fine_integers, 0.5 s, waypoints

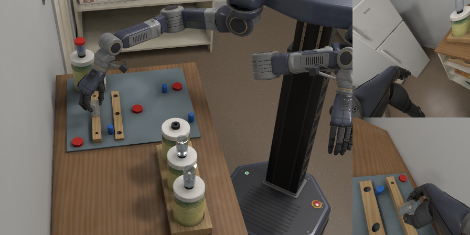R 499 -586 931, 0 0 -100, 98 -21 0, 31, tips 15 22 125, 24 68 125, 6 68 126, -10 40 66, -22 39 60. L 355 237 1084, 0 0 -100, -94 -34 0, 96, tips 15 12 123, 21 -106 124, 4 -106 125, -13 -107 122, -28 -104 102. Base. Camera 1526 430 2158, -62 -40 -67, -54 84 0
49894,-58632,93080,24445,19700,32,3055,1525,2250,12461,2388,6822,12519,645,6786,12557,-981,4000,6604,-2169,3899,5994,35531,23714,108364,25695,-18039,-68,9600,1507,1199,12309,2109,-10566,12424,401,-10619,12530,-1252,-10691,12154,-2813,-10437,10222,0,0,0

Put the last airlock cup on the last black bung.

49879,-58630,95494,24447,19702,29,1326,1628,4047,12015,2254,6107,12285,549,5938,12200,-978,4000,6184,-2011,3901,5572,35537,23691,108365,25697,-18040,-66,9600,1507,1198,12309,2109,-10566,12424,401,-10619,12530,-1252,-10691,12154,-2813,-10437,10222,13,5,1
